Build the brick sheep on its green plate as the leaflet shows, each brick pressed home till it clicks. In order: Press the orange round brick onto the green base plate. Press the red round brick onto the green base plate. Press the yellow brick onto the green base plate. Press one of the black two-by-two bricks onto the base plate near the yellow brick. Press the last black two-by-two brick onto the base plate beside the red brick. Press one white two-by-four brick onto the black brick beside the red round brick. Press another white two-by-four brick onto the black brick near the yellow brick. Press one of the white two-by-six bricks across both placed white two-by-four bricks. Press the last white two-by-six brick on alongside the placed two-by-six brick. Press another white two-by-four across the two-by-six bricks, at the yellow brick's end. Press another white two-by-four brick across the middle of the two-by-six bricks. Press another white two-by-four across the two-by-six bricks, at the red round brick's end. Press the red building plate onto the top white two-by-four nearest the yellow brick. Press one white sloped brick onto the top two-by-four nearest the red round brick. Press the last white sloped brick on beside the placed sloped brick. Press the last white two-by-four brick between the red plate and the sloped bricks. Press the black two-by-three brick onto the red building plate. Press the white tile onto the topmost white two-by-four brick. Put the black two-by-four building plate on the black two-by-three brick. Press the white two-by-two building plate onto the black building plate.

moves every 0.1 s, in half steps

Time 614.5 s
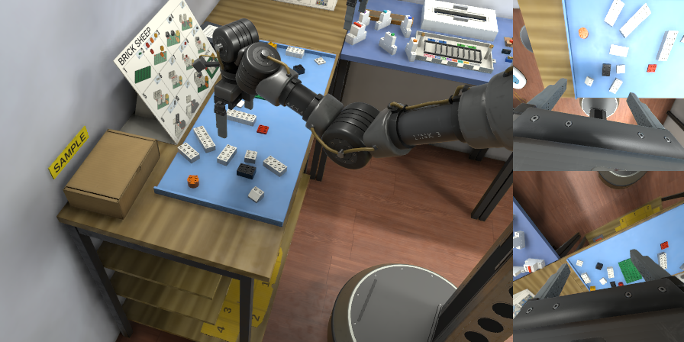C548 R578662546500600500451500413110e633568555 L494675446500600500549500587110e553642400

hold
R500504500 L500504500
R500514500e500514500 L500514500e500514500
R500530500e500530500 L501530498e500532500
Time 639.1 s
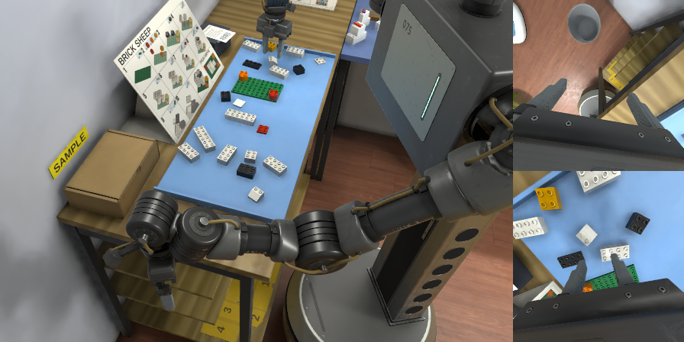C548 R521714580500600499587500451045e573612581 L462706356500600500481500598110e536673360

R498500614502516501500
R498500612501514498500
R497504605502514501500
R497522582502510501500
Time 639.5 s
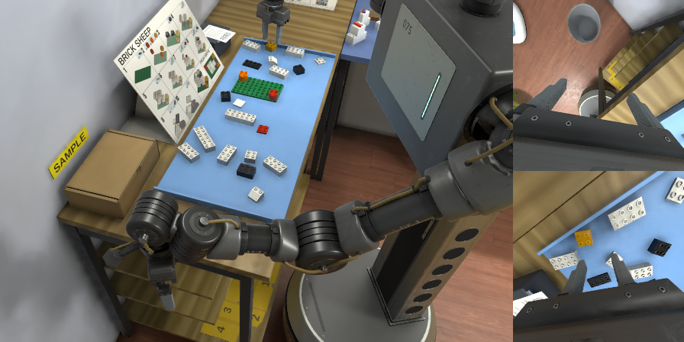C548 R521714602500600499582499442045e568612581 L462706357500600500481500598110e536673360

R498538556502506501500
R500540529
R500530509
R500516500
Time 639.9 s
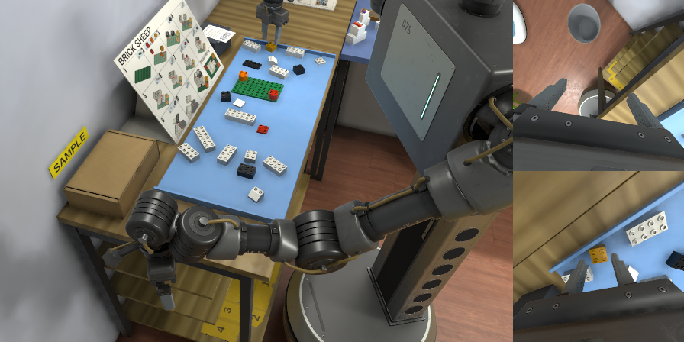C548 R521721610500600499580500440045e561614579 L462706357500600500481500598110e536673360

hold
R500498500500502500500
R500498500
R500500500
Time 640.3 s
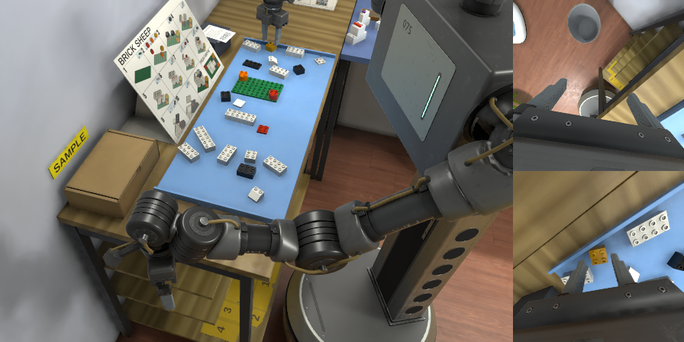C548 R521721610500600500580500440045e560614579 L462706357500600500481500598110e536673360

R501508498
R501520498
R501526498
R503526499
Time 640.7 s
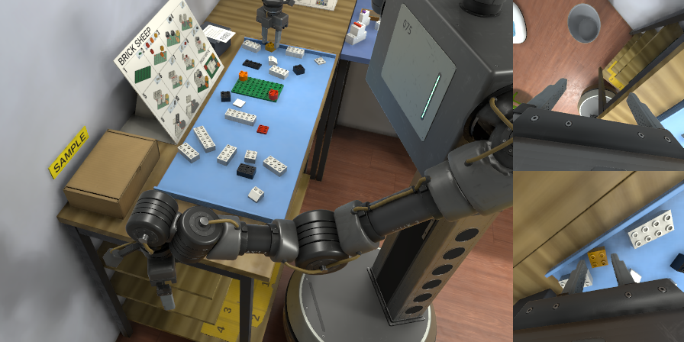C548 R521724610500600500580500440045e558615578 L462706356500600500481500598110e536673360

R501520498
R500512500
R500504500
hold
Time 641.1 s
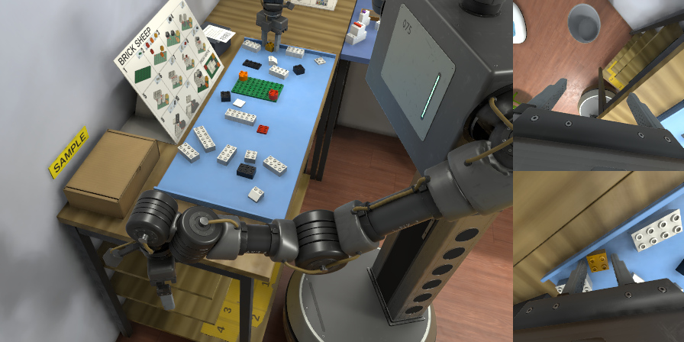C548 R521727610500600500580500440045e557616578 L462706357500600500481500598110e536673360

hold
R500500500500500500460
R500500500500500500460
R500500500500500500460
R501500498500500500460
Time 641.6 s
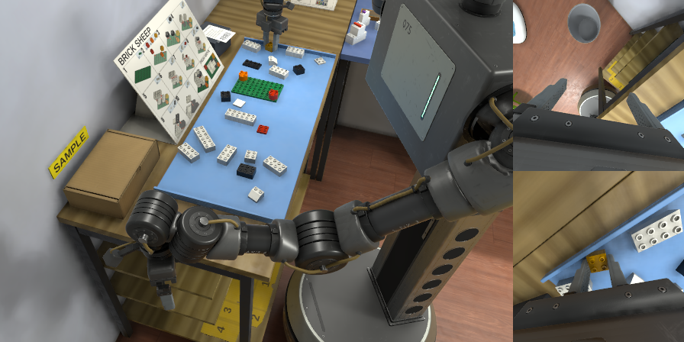C548 R521727610500600500580500440031e557616578 L462706357500600500481500598110e536673360

hold
hold
R500492500
R500480500
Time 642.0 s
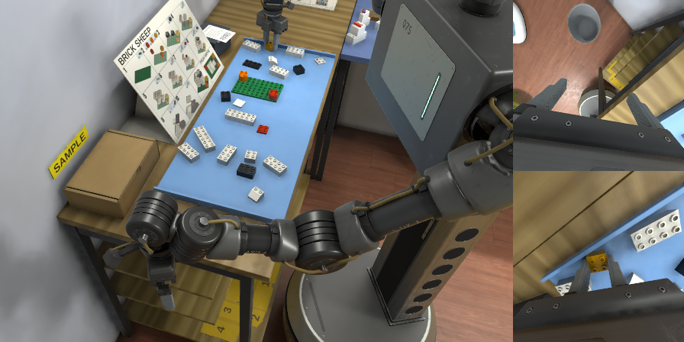C548 R521727610500600500580500440030e557616578 L462706357500600500481500598110e536673360

R498460495
R495440487500498500500
R485438466500494500500
R473458439500490500500
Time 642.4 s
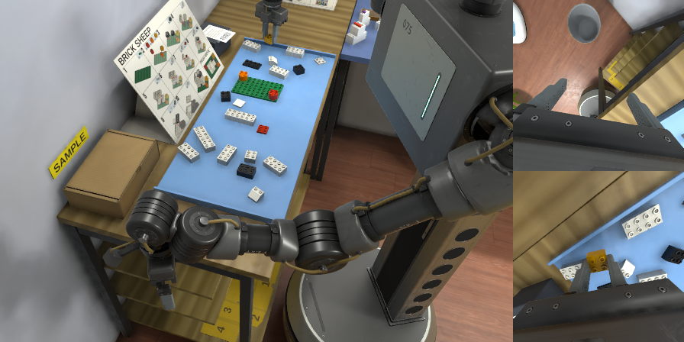C548 R519716605499600500581500442030e563613580 L462706357500600500481500598110e536673360

R461480413501488498500
R455494402501486498500
R453500398498484499500
R452500396498484499500
